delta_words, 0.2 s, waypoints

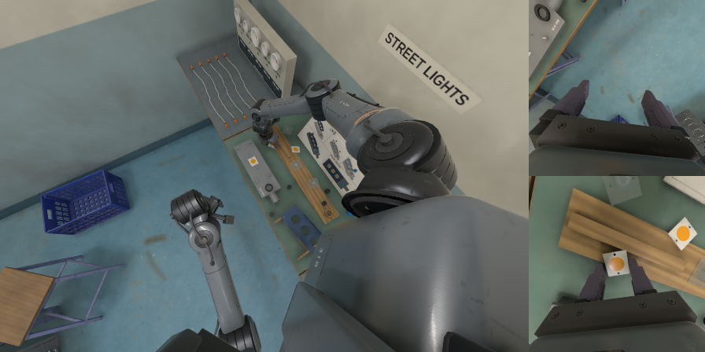R 39 900 525, 23 96 14, 87 -14 -48, 44. L -184 670 90, 0 100 0, -42 0 -91, 94. Base. Camera 1726, 0 94 35, 100 0 0

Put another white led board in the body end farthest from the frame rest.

R right 2 down 7 away 1 tipaway 0 L right 0 B500500500
